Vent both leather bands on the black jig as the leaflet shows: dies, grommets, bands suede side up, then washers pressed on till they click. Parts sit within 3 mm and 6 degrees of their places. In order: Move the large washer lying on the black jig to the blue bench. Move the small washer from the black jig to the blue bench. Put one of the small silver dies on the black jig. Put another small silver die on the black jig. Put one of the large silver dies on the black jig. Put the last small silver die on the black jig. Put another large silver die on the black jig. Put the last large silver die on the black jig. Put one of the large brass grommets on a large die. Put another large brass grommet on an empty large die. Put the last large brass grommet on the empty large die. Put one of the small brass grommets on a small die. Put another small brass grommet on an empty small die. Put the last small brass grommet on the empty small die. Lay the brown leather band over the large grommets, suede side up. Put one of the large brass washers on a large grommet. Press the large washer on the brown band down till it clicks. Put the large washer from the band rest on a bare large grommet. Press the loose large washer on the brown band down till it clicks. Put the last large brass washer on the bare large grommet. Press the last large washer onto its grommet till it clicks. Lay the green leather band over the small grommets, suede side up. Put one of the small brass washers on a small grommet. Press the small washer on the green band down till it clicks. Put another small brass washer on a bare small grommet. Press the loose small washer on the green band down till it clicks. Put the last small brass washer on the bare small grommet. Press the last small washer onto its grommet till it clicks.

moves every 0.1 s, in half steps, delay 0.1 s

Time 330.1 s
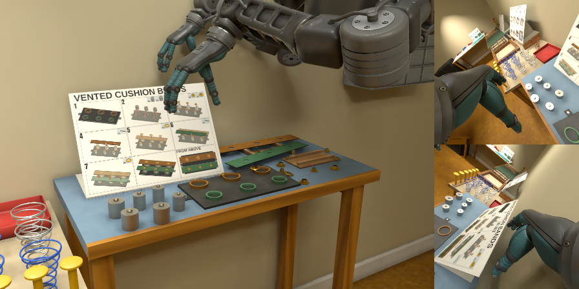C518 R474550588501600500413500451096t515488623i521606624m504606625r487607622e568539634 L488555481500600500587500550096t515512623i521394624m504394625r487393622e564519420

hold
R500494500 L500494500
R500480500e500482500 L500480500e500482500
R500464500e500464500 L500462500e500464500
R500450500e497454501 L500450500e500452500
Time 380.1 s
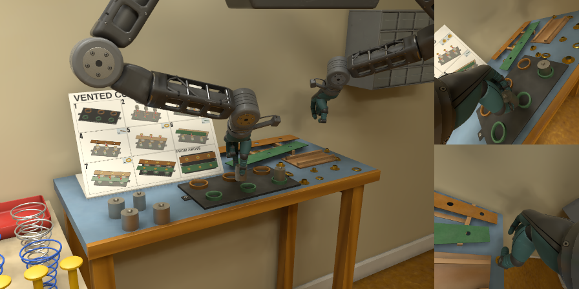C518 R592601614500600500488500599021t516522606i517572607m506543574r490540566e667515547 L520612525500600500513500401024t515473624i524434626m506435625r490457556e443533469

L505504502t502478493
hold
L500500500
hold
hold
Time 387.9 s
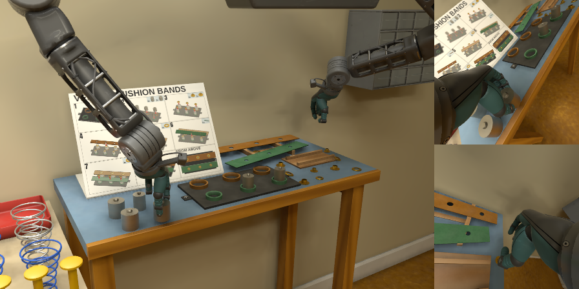C518 R592601614500600500488500599021t516522606i517572607m506543574r490540566e667515547 L468618483500600500499500400033t515476624i524428625m506429624r490460560e416495459

L555458562t503468488i498517496
L567476576t503469489m500514495r500499498
L575490582t503470489i498516496r500499499
L575494582t503471490m500513496r500499499
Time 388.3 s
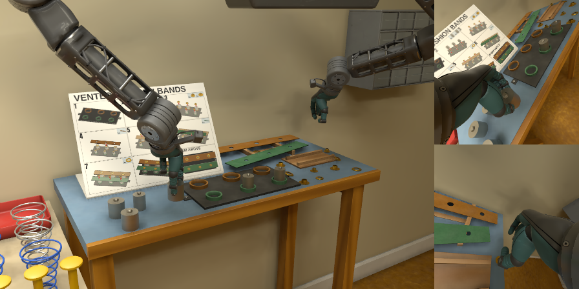C518 R591601614500600500488500599021t516522606i517572607m506543574r490540566e667515547 L479610496500600500500500400033t515476624i524428625m506429625r490459557e417498461

L574496584t503472491r500498499
L573496581i498515496e531570525
L574498584t503473491
L575498582
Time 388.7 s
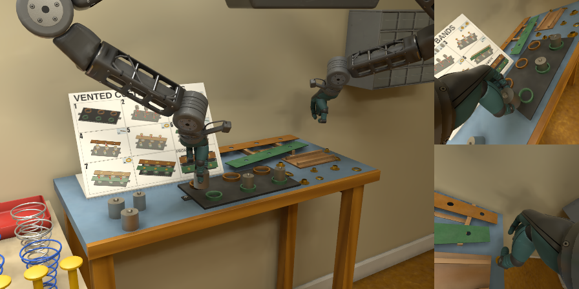C518 R591601614500600500488500599021t516522606i517572607m506543574r490540566e667515547 L493609511500600500500500400033t515476624i524428625m505429625r490457556e421509463

L575496582
L573496581
L572496583t502474492m500512496e553566548
L572496583500502500500e557562554
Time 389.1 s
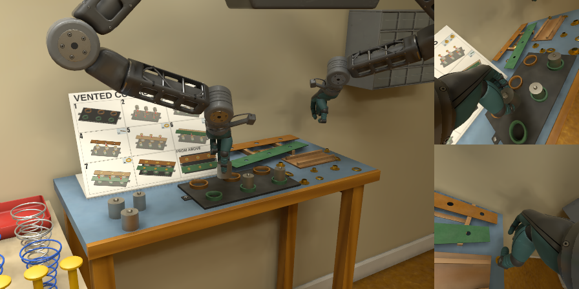C518 R591601614500600500488500599021t516522606i517572607m506543574r490540566e667516547 L508610528500600500500500400033t515476624i524428625m505429625r490456556e431524470

L574496584e562558557
L573498581e568554555
L574502579e570550558
L569506575e569542555
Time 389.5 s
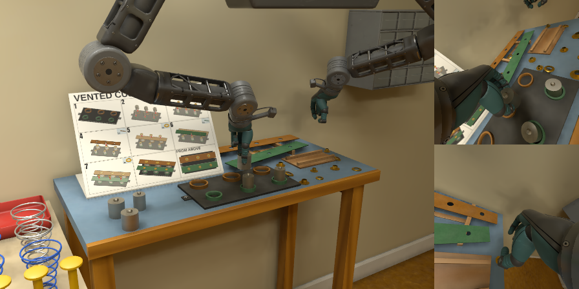C518 R591601614500600500488500599021t516522606i517572607m506543574r490540566e667515547 L523610546500600500499500400033t515476624i524428625m505429625r490456556e444536482

L551512558t502473491e554528542
L530516535e536516527
L511514514
L505504504t503471490i498516496m500513495
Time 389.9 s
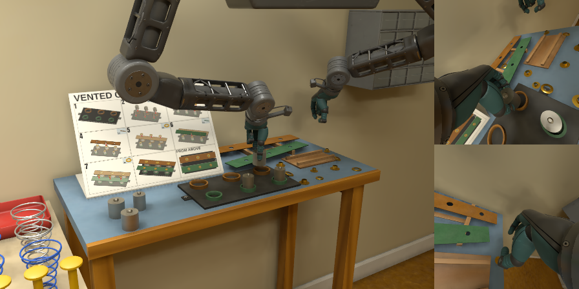C518 R592601614500600500488500599021t516522606i517572607m506543574r490540566e667515547 L534613558500600500499500400033t515476624i524428625m505429625r490456556e455543491

hold
hold
L500498500
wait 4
L505504502
L509510504
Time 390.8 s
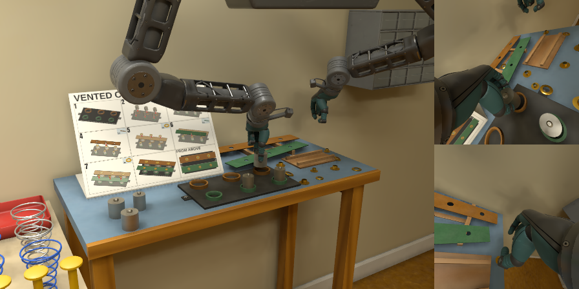C518 R591601614500600500488500599021t516522606i517572607m506543574r490540566e667515547 L534614559500600500499500400033t515476624i524428625m505429625r490456556e456543491

L507516503
L502518501
L498518499
L500514500
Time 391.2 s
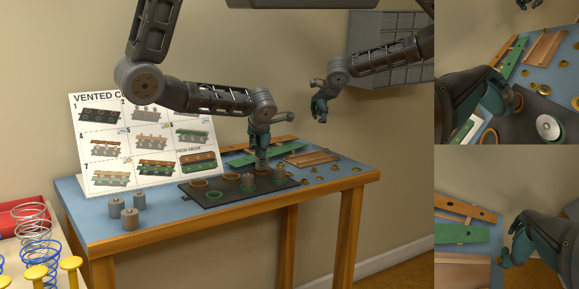C518 R591601614500600500488500599021t516522606i517572607m506543574r490540566e667515547 L535618559500600500499500400033t515476624i524428625m505429625r490456556e458544492

L502508501
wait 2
L500502500t501478494i498512497m501510497
Lt500492498i499504499m500503499
Lt500501500i500499500m500499500
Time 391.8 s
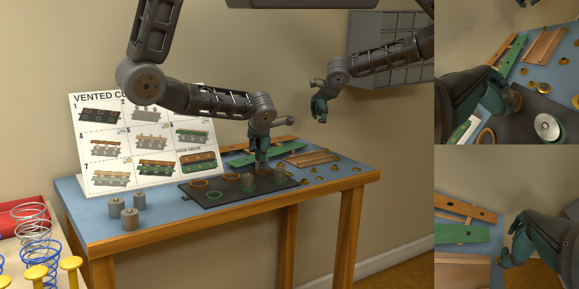C518 R591601614500600500488500599021t516522606i517572607m506543574r490540566e667515547 L536619559500600500499500400033t515477624i524428625m506429625r490456556e459544492

Lt500503500i500497500m500497500
Lt500504500i500495500m500495500
Lt500509500i500491500m500491500r500502504
Lt501507500i500495500m500494500r500503506
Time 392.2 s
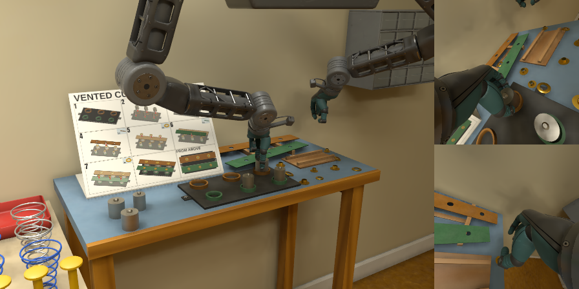C518 R591601614500600500488500599021t516522606i517572607m506543574r490540566e667515547 L536619559500600500499500400040t514480624i524424625m506426625r490456556e459544492

Li500499500r500503507
L500496500t500501500m501500500r500501506
L500482500r500500504
L498464499t500499500
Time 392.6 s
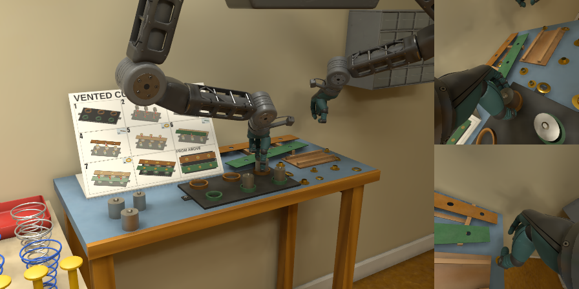C518 R591601614500600500488500599021t516522606i517572607m506543574r490540566e667515547 L536619559500600500499500400052t515487624i524420625m506420625r490460563e459544492

L498450499m500501500r500500501e486494502
L495440498e482492501
L481426489499498502500e471488491
L463418475500496500500e455480478
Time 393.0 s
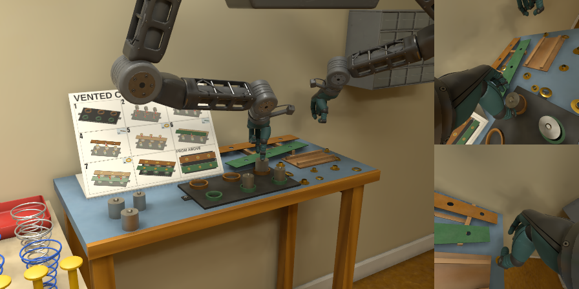C518 R591601614500600500488500599021t516522606i517572607m506543574r490540566e667515547 L535610559500600500499500400051t515486624i524420625m506421625r490460566e456543491

L437434459500496500500e435466464
L418458448500496500500e421452451
L406482440499496502500e417440445
L403494437499496502500e418432443
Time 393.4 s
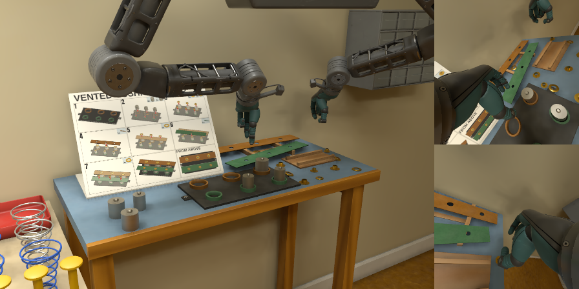C518 R591601614500600500488500599021t516522606i517572607m506543574r490540566e667515547 L524596551500600500502500400051t515486624i524420625m506421625r490460566e443536484

L403500437500496500500e421422447
L405502438500496500500e426416451
L406502436
L406502436500496500500
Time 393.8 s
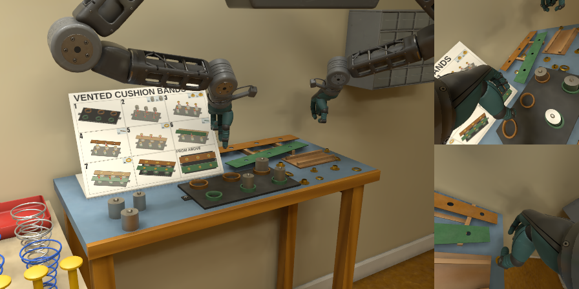C518 R591601614500600500488500599021t516522606i517572607m506543574r490540566e667515547 L504595538500600500505500400051t515486624i524420625m506421625r490460566e427520473

L403500437
L405500438500496500500
L403502437499496502500
L405502438499496502500
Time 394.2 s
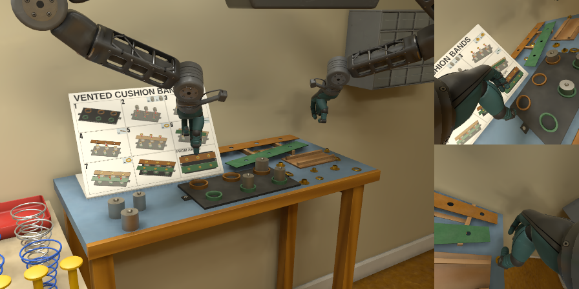C518 R591601614500600500488500599021t516522606i517572607m506543574r490540566e667515547 L484595525500600501507501400051t515486624i524420625m506421625r490460566e416500465

L403502437500496500500
L405502438500496500500
L405512438
L411526440500496500500
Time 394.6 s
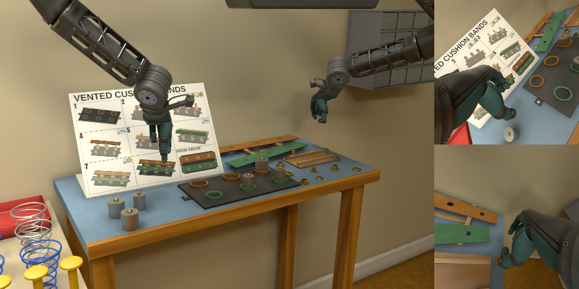C518 R591601614500600500488500599021t516522606i517572607m506543574r490540566e667515547 L462596509499600500509501400051t515486624i524420625m506421625r490460566e410477464

L428554450500496500500
L448574464500496500500
L471572481
L488554492
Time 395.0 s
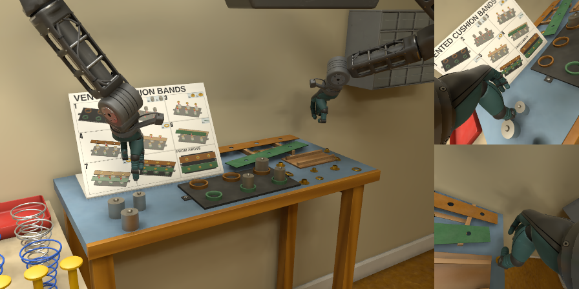C518 R591601614500600500488500599021t516522606i517572607m506543574r490540566e667515547 L449605500500600501511501401051t515486624i524420625m506421625r490460566e410478463

L496530498
L499512502
hold
L500500500500498500500
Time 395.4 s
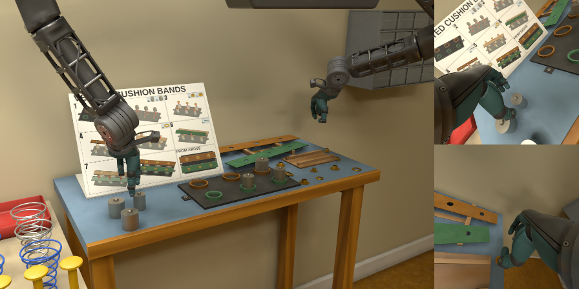C518 R591601614500600500488500599021t516522606i517572607m506543574r490540566e667515547 L448613499499600500512501401051t515486624i524420625m506421625r490460566e412484462

hold
hold
hold
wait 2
L511508500
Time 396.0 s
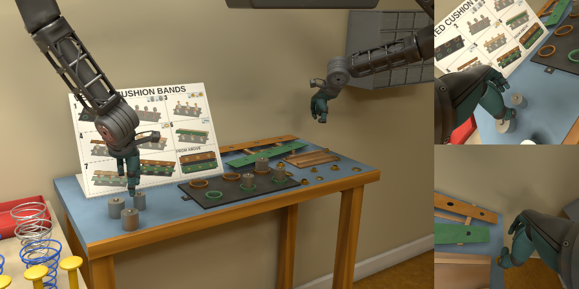C518 R591601614500600500488500599021t516522606i517572607m506543574r490540566e667515547 L448613499499600500513501401051t515486624i524420625m506421625r490460566e412485462

L520518500
L519526497
L508528497
L503528499
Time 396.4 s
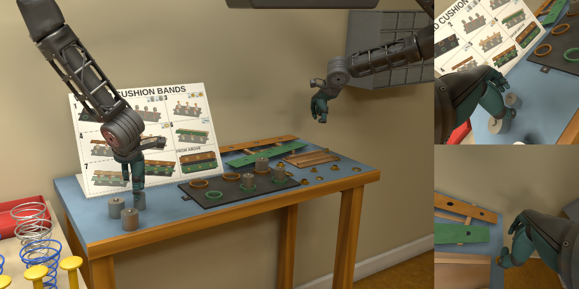C518 R592601614500600500488500599021t516522606i517572607m506543574r490540566e667515547 L451617499500600501513501401051t515486624i524420625m506421625r490460566e413489462

L502524501
L499514502
hold
hold
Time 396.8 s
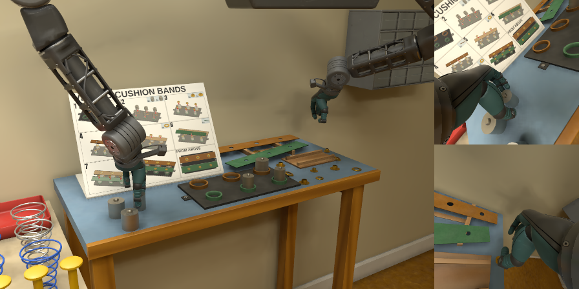C518 R591601614500600500488500599021t516522606i517572607m506543574r490540566e667515547 L451621499500600500513501401051t515486624i524420625m506421625r490460566e414493462

L500500500t500494500i500506500m500505500
Lt500488500i500512500m500511500
Lt500489500i500512500m500511500
Lt500490500i500510500m500511500
Lt500498500i500505500m500504500
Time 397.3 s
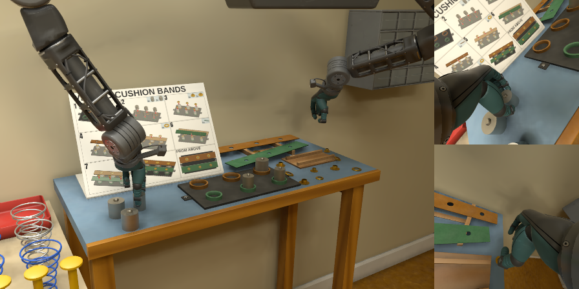C518 R591601614500600500488500599021t516522606i517572607m506543574r490540566e667515547 L451621499499600500513501401031t515476624i524431625m506430625r490460566e414493462

Lt500501500i500501500m500499500
Lt501487497i499507498m500505498r500500499
Lt503472491i498514496m499512495r500500497
L501498498t504464485i497519493m499517492
L500482500m499516493r500500497
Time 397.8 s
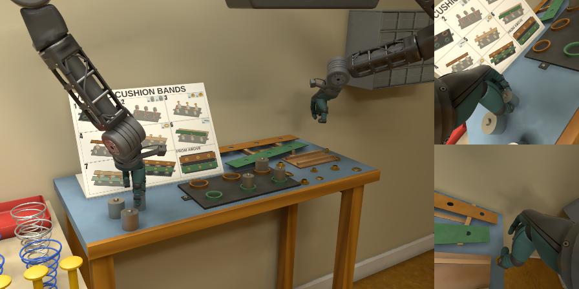C518 R591601614500600500488500599021t516522606i517572607m506543574r490540566e667515547 L451621499499600500513501401025t515474624i524433626m506434625r490460564e414493462

L505462502t504465485i497522492m500517493r500500497
L529448509
L559446516t503470488i497519493m500515494r500500497
L589460522i496519494
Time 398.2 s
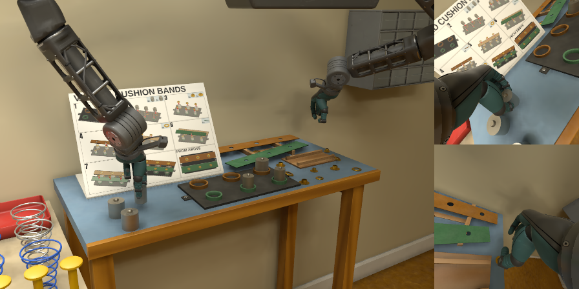C518 R591601614500600500488500599021t516522606i517572607m506543574r490540566e667515547 L453615500499600500513501401023t515472624i525433626m507435625r490460561e413488462

L604480527t503473491i496517495m499513495r500499497e514546502
L614492529t503476492i497516496m499512496e524570504
L615496532t503477493i498515496m499511496
L612502529t503479493i498514495m500510496r500499499
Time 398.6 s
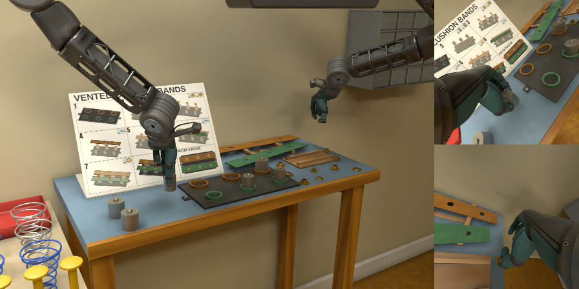C518 R591601614500600500488500599021t516522606i517572607m506543574r490540566e667515547 L473609505499600501513501401024t515473624i524433626m506435625r490459557e416496462

L607508526t503481494i498512496m500508497
L581516521t503483495i498511496m500507497r500499499
L551518514t502481494i498512496m500508497r500499499
L521514507t502477493i497514496m500510496
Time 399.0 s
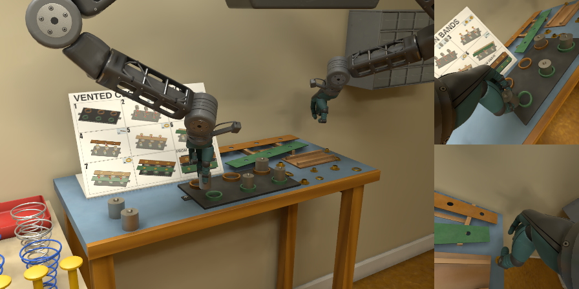C518 R592601614500600500488500599021t516522606i517572607m506543574r490540566e667515547 L495611511500600500513501401024t515474624i525433626m506436625r490458556e425513462

Lt503474491i497516495m500511495
L500500500t503470489i497518494m500513494
Lm500513495
hold
